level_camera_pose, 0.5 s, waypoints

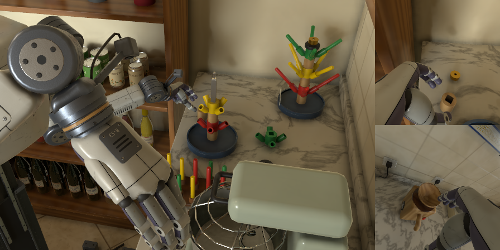R -57 414 335, 0 100 0, 82 0 -58, 96, tips 15 -12 123, 21 106 124, 4 106 125, -13 107 122, -28 104 102. L 12 891 1228, 68 74 1, 2 0 -100, 55, tips 15 -12 124, 24 -81 126, 7 -81 125, -10 -41 65, -22 -40 59. Base. Camera 969, -1 63 78, 100 1 0
R486603334500600500582500442096t500500500i500500500m500500500r500500500l500500500 L503723557568574501502500400055t500500500i500500500m500500500r500500500l500500500 B500500500

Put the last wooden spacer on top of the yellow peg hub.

L503726558568573503505500400053t500497500i500503500m499502500r500501500l501501501
